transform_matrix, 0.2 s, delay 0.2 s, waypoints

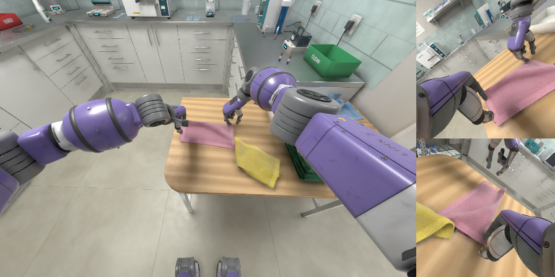R 637 -123 830, -1 -24 -97, 7 97 -24, 10, tips 15 29 125, 15 64 126, 6 44 75, -10 40 66. L 555 106 887, 8 -2 -100, -98 17 -9, 17, tips 15 -25 124, 15 -69 125, 6 -43 74, -10 -40 66. Base. Head 0 52. Camera 161 0 1309, 62 0 -78, 0 -100 0
right matrix: -0.997 0.071 -0.012 0.637 0.072 0.968 -0.240 -0.123 -0.006 -0.240 -0.971 0.830; gripper: 0.010; thumb: 0.015 0.029 0.125; index: 0.015 0.064 0.126; middle: 0.006 0.044 0.075; ring: -0.010 0.040 0.066
left matrix: -0.176 -0.981 0.084 0.555 -0.984 0.175 -0.017 0.106 0.002 -0.086 -0.996 0.887; gripper: 0.017; thumb: 0.015 -0.025 0.124; index: 0.015 -0.069 0.125; middle: 0.006 -0.043 0.074; ring: -0.010 -0.040 0.066
base: 0.000 0.000 0.000
head: -0.002 0.902

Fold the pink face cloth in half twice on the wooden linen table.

right matrix: -0.997 0.071 -0.014 0.637 0.073 0.970 -0.231 -0.124 -0.002 -0.232 -0.973 0.828; thumb: 0.015 0.028 0.124; index: 0.015 0.065 0.126
left middle: 0.006 -0.043 0.075; ring: -0.010 -0.041 0.065
